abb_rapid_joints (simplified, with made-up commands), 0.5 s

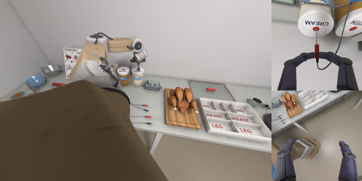R joints 19 115 19 142 -53 35 -129, 285 -292 413, 36 38 -85, 48 -86 -18, 126, tips 0 -74 146, 0 74 147. L joints 45 86 -51 88 -60 -50 58, 355 765 236, 27 74 -62, -94 35 0, 7, tips 0 13 130, 0 -10 131. Torso joints 653. Base. Head 67 45. Camera 45 77 646, 28 65 -70, 92 -39 0
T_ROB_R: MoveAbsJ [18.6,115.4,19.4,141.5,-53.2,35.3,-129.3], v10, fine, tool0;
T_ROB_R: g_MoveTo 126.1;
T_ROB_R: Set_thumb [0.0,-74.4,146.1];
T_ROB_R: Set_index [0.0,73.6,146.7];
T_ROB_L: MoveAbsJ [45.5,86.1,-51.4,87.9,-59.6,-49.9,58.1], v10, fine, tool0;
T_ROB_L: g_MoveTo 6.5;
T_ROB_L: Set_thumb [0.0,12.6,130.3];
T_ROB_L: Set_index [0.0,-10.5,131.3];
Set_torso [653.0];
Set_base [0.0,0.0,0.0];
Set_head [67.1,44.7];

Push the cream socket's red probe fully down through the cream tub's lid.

T_ROB_L: MoveAbsJ [44.3,85.7,-52.3,87.5,-57.3,-50.1,57.8], v20, fine, tool0;
T_ROB_L: g_MoveTo 0.0;
T_ROB_L: Set_thumb [0.0,2.5,123.4];
T_ROB_L: Set_index [0.0,5.4,120.2];
Set_base [0.1,-0.1,0.0];
Set_head [67.0,44.7];
